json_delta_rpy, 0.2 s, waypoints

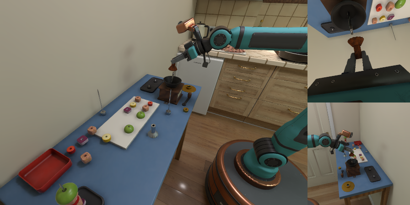R 702 6 234, 83 0 -56, 0 100 0, 19. Camera 572 711 475, 25 -77 -59, -94 -33 3

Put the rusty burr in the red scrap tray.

{"arm": {"position": {"x": 22.7, "y": 46.4, "z": 7.8}, "rotation": {"roll": 0.0, "pitch": 0.1, "yaw": 2.0}, "grip": 0.00}}
